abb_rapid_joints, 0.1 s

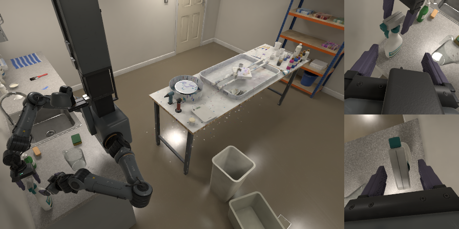R joints 128 -1 -116 77 -57 43 -88, 519 81 243, 2 21 -98, 100 -10 0, 66. L joints 140 82 -119 135 -42 19 100, 430 185 296, 41 -71 -58, -87 -50 0, 94. Torso joints 494. Base. Camera 285 1003 1324, -47 -56 -68, -78 63 2
T_ROB_R: MoveAbsJ [127.6,-0.9,-116.4,77.0,-56.8,43.4,-87.9], vmax, fine, tool0;
T_ROB_R: g_MoveTo 66.3;
T_ROB_L: MoveAbsJ [139.9,81.5,-118.6,134.6,-42.3,19.4,100.1], vmax, fine, tool0;
T_ROB_L: g_MoveTo 94.0;
Set_torso [493.8];
Set_base [0.0,0.0,0.0];

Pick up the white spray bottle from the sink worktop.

T_ROB_R: g_MoveTo 26.3;
